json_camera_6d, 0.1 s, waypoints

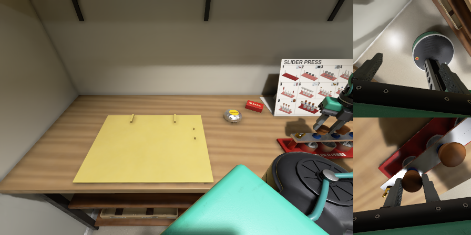R 567 42 565, 0 74 67, 89 30 -33, 36. L -461 198 97, 0 75 66, 80 -40 46, 110. Base. Head -37 42. Camera 541, 0 -75 -66
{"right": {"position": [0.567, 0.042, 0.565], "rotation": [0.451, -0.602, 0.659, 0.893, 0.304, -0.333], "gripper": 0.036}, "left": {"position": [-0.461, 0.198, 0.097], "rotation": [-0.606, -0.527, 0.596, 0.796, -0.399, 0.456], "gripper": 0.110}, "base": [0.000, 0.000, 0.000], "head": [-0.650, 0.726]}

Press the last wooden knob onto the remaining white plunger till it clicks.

{"right": {"position": [0.567, 0.052, 0.573], "rotation": [0.451, -0.598, 0.663, 0.893, 0.304, -0.333], "gripper": 0.026}, "left": {"position": [-0.461, 0.198, 0.097], "rotation": [-0.606, -0.528, 0.595, 0.796, -0.402, 0.453], "gripper": 0.110}, "base": [0.000, 0.000, 0.000], "head": [-0.647, 0.726]}
